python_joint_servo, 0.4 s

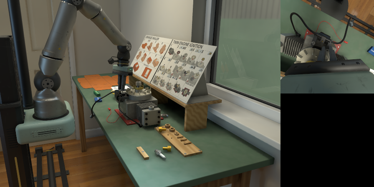R joints -1 16 17 119 -9 53 -8, 417 95 164, -12 -8 -99, -51 86 0, 12. Torso joints 488. Base. Camera 42 -1212 539, 33 90 -29, 94 -35 0
arm.servo_j([-0.009, 0.286, 0.299, 2.084, -0.150, 0.933, -0.137])
arm.gripper.move(0.012)
torso.move(0.488)
base.move(0.000, 0.000, 0.000)

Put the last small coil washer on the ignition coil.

arm.servo_j([-0.005, 0.289, 0.298, 2.092, -0.146, 0.912, -0.141])
arm.gripper.move(0.009)
